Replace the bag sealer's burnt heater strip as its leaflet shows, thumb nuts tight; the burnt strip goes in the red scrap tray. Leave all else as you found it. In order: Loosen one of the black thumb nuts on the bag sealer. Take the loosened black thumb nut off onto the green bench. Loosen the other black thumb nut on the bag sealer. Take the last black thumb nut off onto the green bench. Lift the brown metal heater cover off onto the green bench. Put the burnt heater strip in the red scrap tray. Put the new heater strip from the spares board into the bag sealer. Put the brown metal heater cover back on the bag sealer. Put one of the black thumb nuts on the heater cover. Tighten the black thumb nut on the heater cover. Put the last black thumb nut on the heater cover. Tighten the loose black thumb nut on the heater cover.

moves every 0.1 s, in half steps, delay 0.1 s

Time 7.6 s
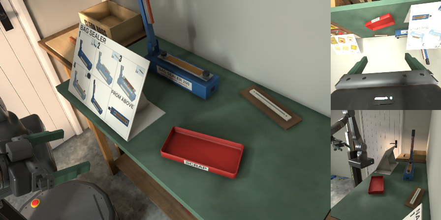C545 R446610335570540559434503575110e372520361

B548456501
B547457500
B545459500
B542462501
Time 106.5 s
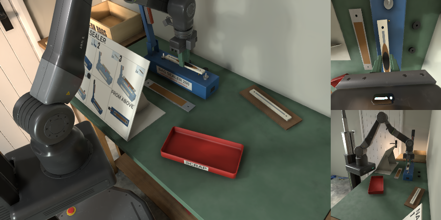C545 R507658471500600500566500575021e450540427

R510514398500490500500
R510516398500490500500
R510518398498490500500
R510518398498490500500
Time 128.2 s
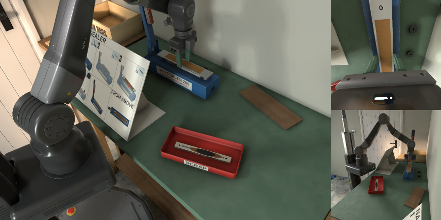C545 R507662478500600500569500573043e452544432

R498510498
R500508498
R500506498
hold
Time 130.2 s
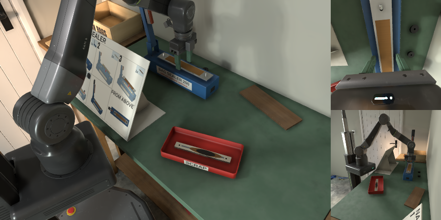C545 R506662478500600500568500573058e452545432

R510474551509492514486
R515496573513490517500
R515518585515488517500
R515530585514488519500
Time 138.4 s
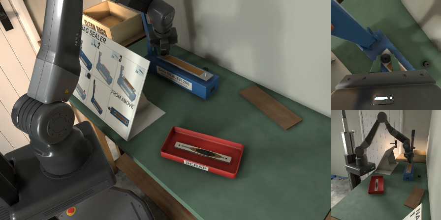C545 R485662498498594534600500507026e442540432

R502498500500578500500
R502498500500562500500
R500498500502536500500
R500498500502514500511
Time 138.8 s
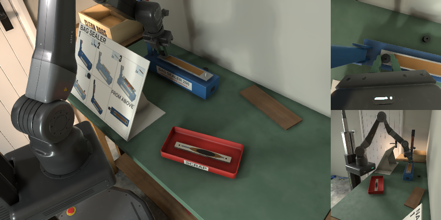C545 R486662498516594529588500452026e436538433

R500498500500504500500
R500498500500488500500
R500498500500456500500
R500498498500432500500
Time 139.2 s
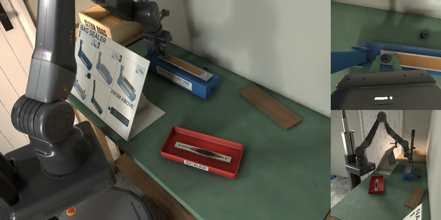C545 R486662499517594529586500450037e435538433

R498498498502422500500
R497498497502416500500
R497496497500410500500
R497496497500400500500
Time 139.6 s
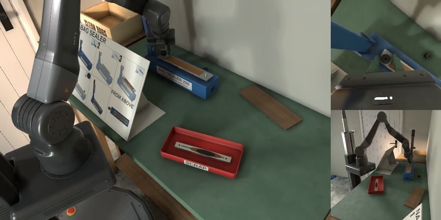C545 R485662499499594534600500503037e441539432

R497498497500388500500
R497500495500382500500
R497498495500384500500
R499498496500416500500
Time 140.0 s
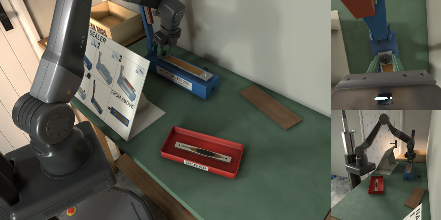C545 R485662499475594523567500574037e449545435

R499498496500458500484
hold
hold
R498500500500534500500
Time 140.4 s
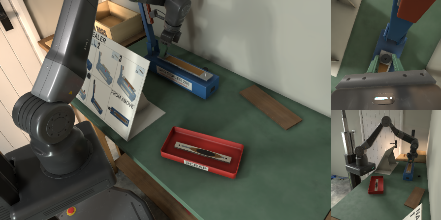C545 R485661498468594511532500595037e451550439

R500500500500582500500
R500498500500610500500
R502498500500618500500
R502498498500612500493
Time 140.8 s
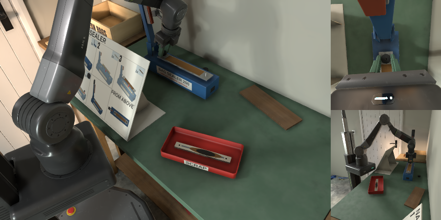C545 R485662498477594525574500567027e448544435

R502498498500602500500
R502498498500594500500
R500498498500584500500
R500498498502578500500
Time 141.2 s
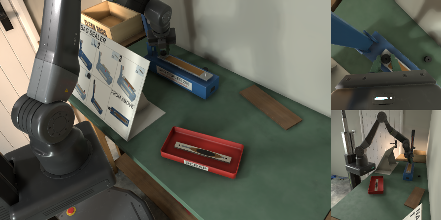C545 R485662499502594534600500495027e440539432

R500498498502570500500
R500498498502544500500
R500498498502520500510
hold
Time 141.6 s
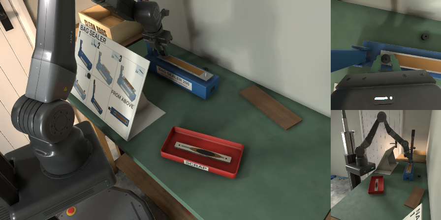C545 R486662499518594529586500449027e435538433

R500498498500494500500
R498498498500466500500
R498500498500438502500
R498498498500424502500
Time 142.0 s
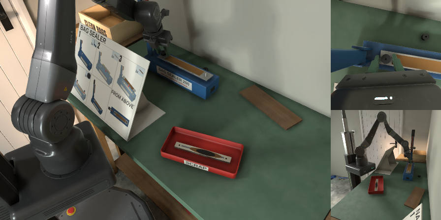C545 R486662499515594530590499456037e436538433

R498498498500418500500
R497498497502412500500
R497498497502404500500
R497498497500392500500
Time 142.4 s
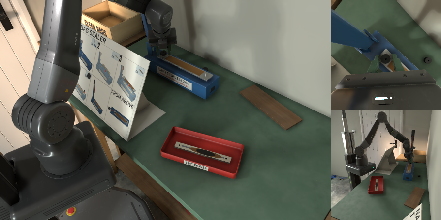C545 R485662499495594533599500515037e443540432

R497498497500384500500
R497498497500380500500
R497498495500402500500
R499498496500446500500
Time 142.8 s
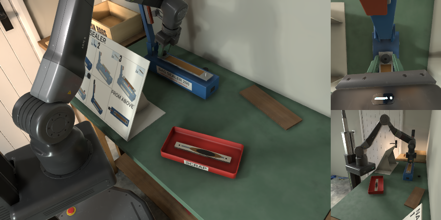C545 R485662499471594518555500584037e450547437

R499498496500480500484
hold
R498498498500522500500
R500498500500570500500
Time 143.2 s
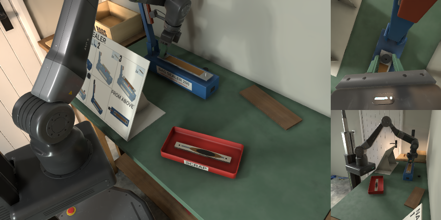C545 R485662498468594510532501595037e451550439

R502498498502604498500
R502498500502616498500
R502498498500614500500
R502498498500606502493
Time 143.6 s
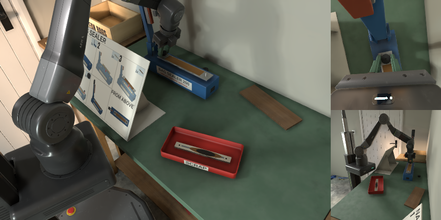C545 R485662499482594529584500555027e447543434

R503498497500596502500
R501498496500586500500
R501498496500580500500
R501498496500576502500
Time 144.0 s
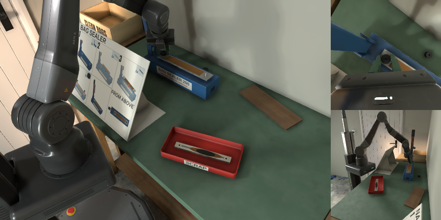C545 R486662499506594534599499484027e439539432

R501498496500554502500
R498498498500526500510
hold
hold
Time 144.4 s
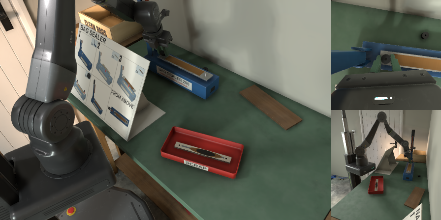C545 R486662499519594529585499447027e435538434

R498498498500476500500
R498498498500444500500
R498496498502428502500
R498498498500420502500
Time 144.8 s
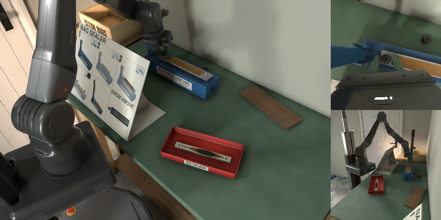C545 R486662499513594531593499464037e437538433

R497498497500412500500
R497498497500406500500
R497496497500396500500
R497498497500386500500
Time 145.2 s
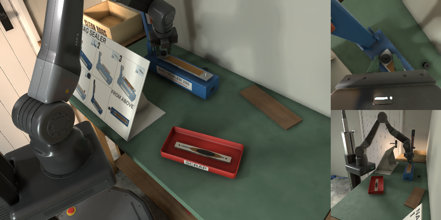C545 R485662499491594532596500527037e444541432

R497498495500382500500
R497500495500392500500
R499498496502432502500
R498498498502472502484
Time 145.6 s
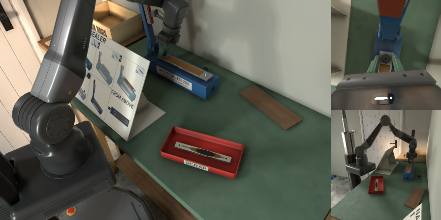C545 R485662498470594514544500590037e450548438

R501498496500492500500
hold
hold
hold
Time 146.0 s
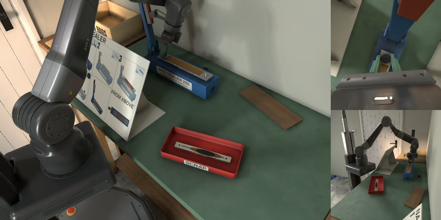C545 R485662498467594510532501595027e451550439

hold
R500498500500550498493
R500498500500598498504
R502498500500618500500
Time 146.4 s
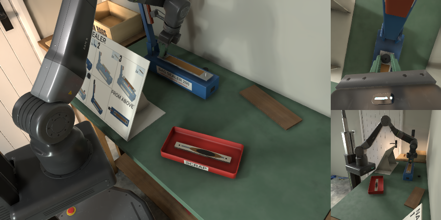C545 R485662498471594518555500584026e450548438

R502500500500616500500
R502498500500608500500
R502500498500598500500
R502498498500590500500
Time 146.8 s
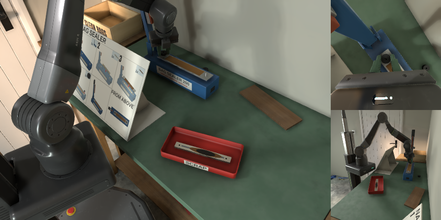C545 R485662499495594534599500516026e444541432

R502498498500584500500
R502498498500578500500
R500498498500562500500
R500498498500536500500
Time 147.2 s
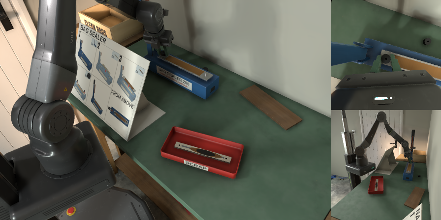C545 R486662499515594530590500456026e437538433

R500498498500516500510
hold
R500498498500488500500
R498500498500456500500
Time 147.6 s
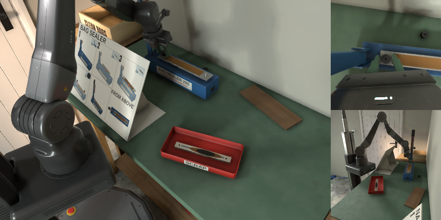C545 R486662499518594529585500447036e435538433

R498500498500432500500
R498498498500422500500
R498498498500416500500
R497498497500410502500
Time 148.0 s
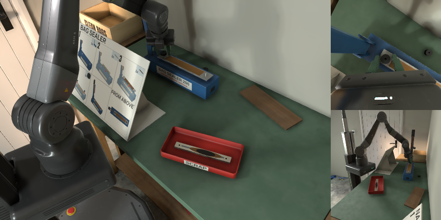C545 R486662499502594534600500495036e439539432

R497496497500400502500
R497498497500388500500
R497498497502382500500
R497498495502384500500
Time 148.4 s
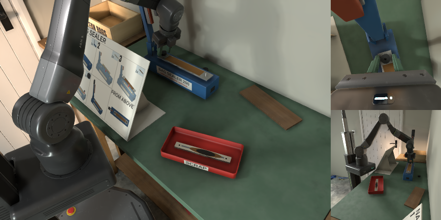C545 R485662499478594525575500566036e447544434

R499498494500416500500
R499498496500458500485
R497498497500486500500
R498500498500498500500
